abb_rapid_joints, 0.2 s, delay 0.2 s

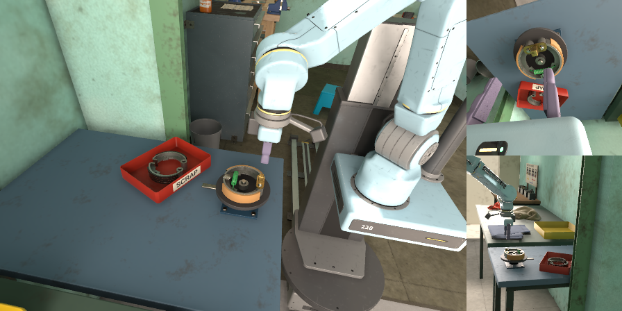R joints 47 13 -16 114 -13 62 8, 257 -358 941, -1 -1 -100, 100 1 -1, 66. Torso joints 399. Camera 703 -364 1273, -79 -11 -61, -18 98 6
MoveAbsJ [46.8,13.3,-16.5,114.2,-13.1,62.2,7.5], vmax, fine, tool0;
g_MoveTo 65.8;
Set_torso [398.8];

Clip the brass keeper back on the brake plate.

MoveAbsJ [46.5,12.9,-16.4,113.3,-13.7,63.8,7.2], vmax, fine, tool0;
g_MoveTo 72.0;
